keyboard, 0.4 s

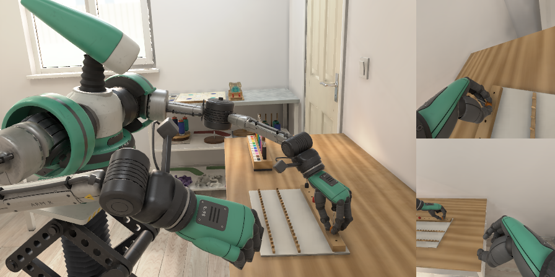R 28 312 500, 16 80 58, 96 1 -27, 13, tips 15 27 124, 15 67 126, 6 44 74, -10 41 66, -21 39 60. L 283 483 819, 4 100 -3, -68 5 73, 3, tips 15 -38 124, 24 -57 125, 5 -56 125, -10 -40 62, -21 -40 55. Base. Camera 522, -1 28 96, 100 5 0

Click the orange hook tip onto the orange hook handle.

L> r49 x3 middle 0 -1 1 ring 0 0 -3 little -1 -1 -2
